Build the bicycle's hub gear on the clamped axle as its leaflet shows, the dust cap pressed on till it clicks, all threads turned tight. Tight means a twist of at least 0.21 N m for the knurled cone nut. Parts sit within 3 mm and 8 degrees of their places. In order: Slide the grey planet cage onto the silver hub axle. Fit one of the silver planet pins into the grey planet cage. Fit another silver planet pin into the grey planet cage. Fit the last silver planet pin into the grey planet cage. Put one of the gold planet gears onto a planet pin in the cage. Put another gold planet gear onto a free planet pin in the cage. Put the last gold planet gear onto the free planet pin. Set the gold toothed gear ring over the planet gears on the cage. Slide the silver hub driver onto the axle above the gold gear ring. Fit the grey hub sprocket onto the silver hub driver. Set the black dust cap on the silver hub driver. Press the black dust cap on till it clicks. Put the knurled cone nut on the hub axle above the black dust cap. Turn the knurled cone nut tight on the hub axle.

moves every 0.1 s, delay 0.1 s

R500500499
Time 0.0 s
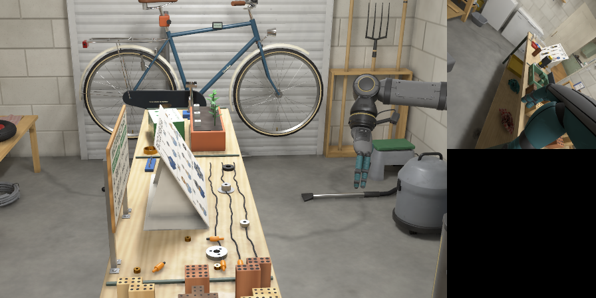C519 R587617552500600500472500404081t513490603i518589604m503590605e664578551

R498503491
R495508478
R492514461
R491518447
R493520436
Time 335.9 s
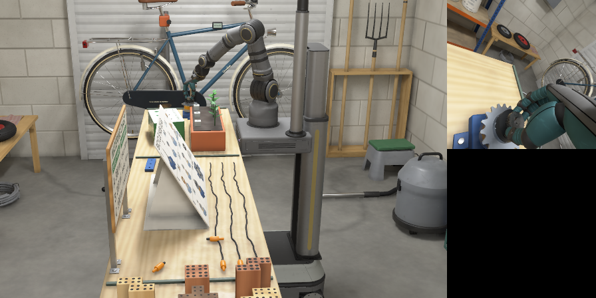C519 R462657892500600499432501574020t514524604i520557605m505556605e531570828

R499499499501552499500t501519493m500489496
R499499499501553499500
R499500499501553499500
R499500499501552499500
R499500499500552499500
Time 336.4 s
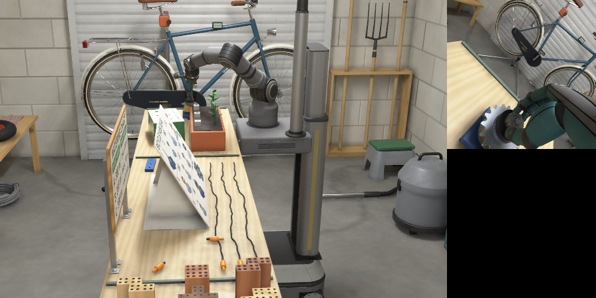C519 R462657892500600499502501600020t514524604i520557605m505556605e508593803

R499500500500552499500
R500500500500551500500
R500500500500545500500
R500500500500537500500
R500500500500523500500
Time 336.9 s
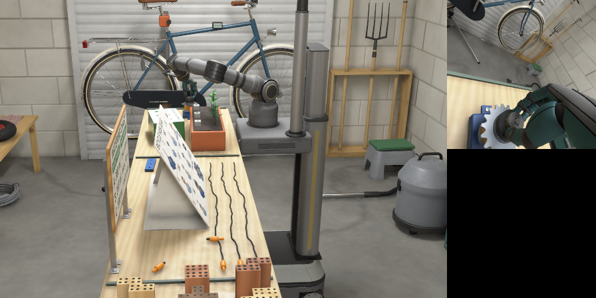C519 R462657892500600500570500571020t514523604i520557605m505556605e493609809

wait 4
Rt500510497i499493498m500495498
Rt500501500i500500501m500499500
Rt500499500i500501500m500501500
Rt500499500i500502500m500502500
Rt500498500i500502500m500502500
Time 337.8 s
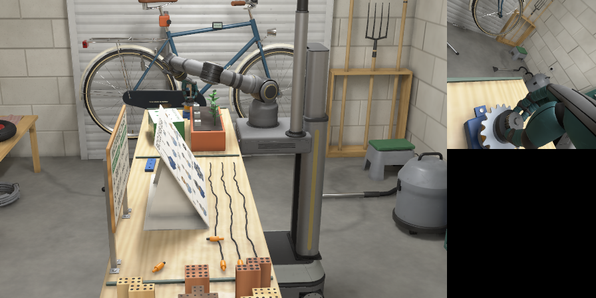C519 R462657892500600500583500556024t514521604i520558606m505557605e491610813

Rt500498500i500503500m500503500
Rt500495500i500505500m500505500
Rt499496500i500503499
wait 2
R500498500500497500500
R500497500500491500500m501500500
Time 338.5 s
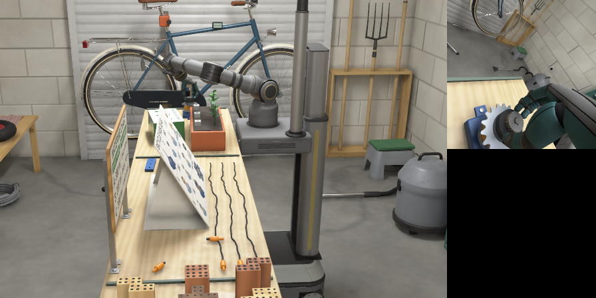C519 R462657891500600500583500556034t513517604i521563605m505563605e491610813

R500495500500479500500
R500496500500466500500
R500496500500452500500
R500498500500441500500
R501499500500434500500
